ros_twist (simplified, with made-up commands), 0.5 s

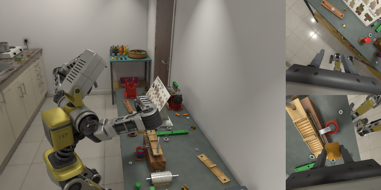R 369 -192 164, 0 0 -100, -79 62 0, 44. L 295 271 333, 30 0 -96, 0 -100 0, 57. Base. Camera -307 -1011 911, 58 69 -43, 77 -63 2

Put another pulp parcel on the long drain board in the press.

right_twist: {linear: {x: 0.024, y: -0.191, z: 0.021}, angular: {x: -0.01, y: 0.00, z: 0.21}}
right_gripper: {position: 0.042}
left_twist: {linear: {x: 0.000, y: 0.000, z: 0.000}, angular: {x: 0.00, y: 0.00, z: 0.00}}
left_gripper: {position: 0.057}
cmd_vel: {linear: {x: 0.000, y: 0.000}, angular: {z: 0.000}}
